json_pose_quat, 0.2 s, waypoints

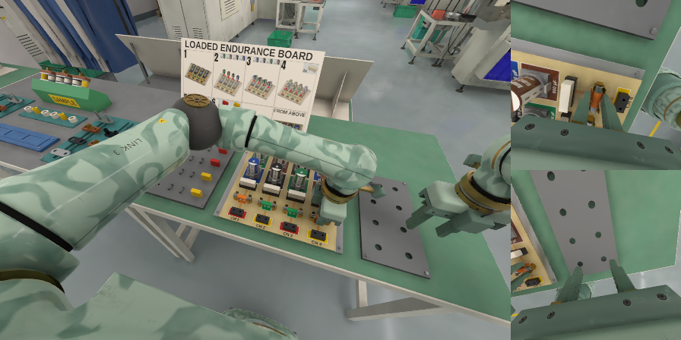R 418 -284 103, 0 0 -100, 0 -100 0, 49. L 420 -79 27, 1 0 -100, -100 0 -1, 21. Base. Head 17 50. Camera 146 22 495, 62 19 -76, 29 -96 0
{"right": {"position": [0.418, -0.284, 0.103], "rotation": [0.002, 1.000, -0.002, 0.001], "gripper": 0.049}, "left": {"position": [0.420, -0.079, 0.027], "rotation": [0.003, -0.706, 0.708, -0.002], "gripper": 0.021}, "base": [0.000, 0.000, 0.000], "head": [0.299, 0.867]}

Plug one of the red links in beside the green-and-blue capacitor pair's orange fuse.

{"left": {"position": [0.419, -0.079, 0.029], "rotation": [0.003, -0.718, 0.696, -0.001], "gripper": 0.028}}
